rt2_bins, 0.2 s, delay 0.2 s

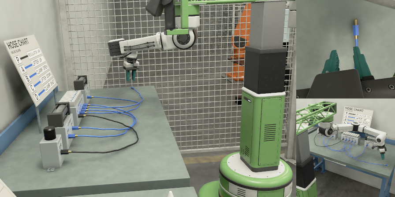R 578 -534 86, 10 -23 -97, -93 -38 -1, 31. Base. Camera 699 1476 503, -11 -96 -27, -99 13 -4

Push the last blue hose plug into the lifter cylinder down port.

0 127 126 126 129 128 126 170 128 128 128
